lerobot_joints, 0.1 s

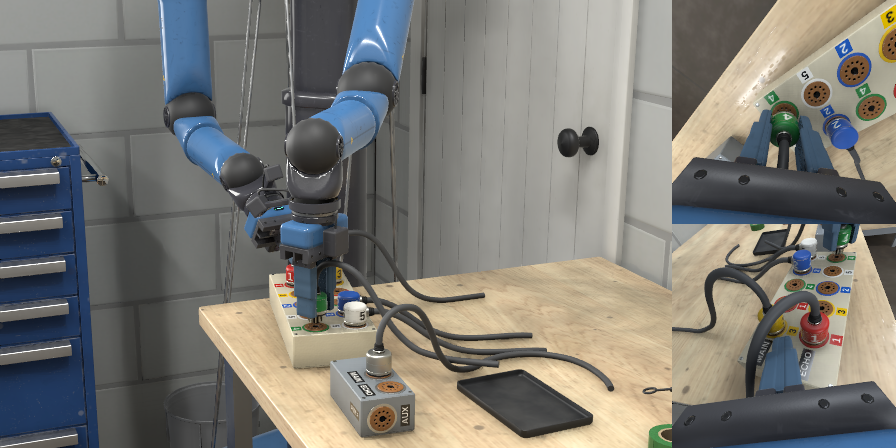R joints -44 -3 90 22 -30 154, 429 174 70, 49 72 -50, 83 -56 1, 0. L joints 6 38 55 0 -92 69, 643 272 87, 0 0 -100, -96 27 0, 30. Torso joints 754. Camera 2011 809 608, -90 -33 -27, -35 94 0
{"right_j1.pos": -43.6, "right_j2.pos": -2.6, "right_j3.pos": 89.8, "right_j4.pos": 21.7, "right_j5.pos": -29.6, "right_j6.pos": 154.4, "right_grip.pos": 0, "left_j1.pos": 5.8, "left_j2.pos": 37.6, "left_j3.pos": 54.6, "left_j4.pos": 0.0, "left_j5.pos": -92.3, "left_j6.pos": 68.8, "left_grip.pos": 32, "t1.pos": 753.6}

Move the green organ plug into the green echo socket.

{"right_j1.pos": -43.5, "right_j2.pos": -1.7, "right_j3.pos": 86.5, "right_j4.pos": 20.8, "right_j5.pos": -31.1, "right_j6.pos": 154.9, "right_grip.pos": 1, "left_j1.pos": 5.9, "left_j2.pos": 38.6, "left_j3.pos": 51.8, "left_j4.pos": 0.1, "left_j5.pos": -90.6, "left_j6.pos": 68.6, "left_grip.pos": 16, "t1.pos": 752.1}
